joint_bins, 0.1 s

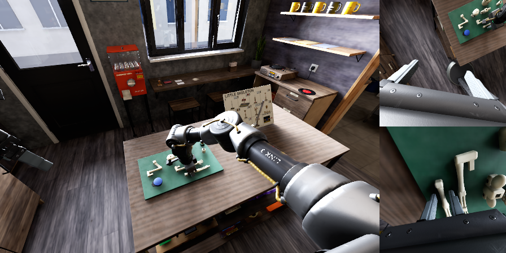R joints 80 0 -122 54 -68 1 51, 591 -156 29, 3 -22 -97, 99 13 0, 29. L joints 144 49 -122 126 -68 24 136, 457 298 442, 23 -13 -96, -50 -86 0, 110. Torso joints 865. Base. Camera 133 -22 732, 75 -20 -63, -26 -97 0

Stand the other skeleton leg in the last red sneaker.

128 128 128 128 128 128 128 66 128 128 128 128 128 128 128 255 128 128 128 128
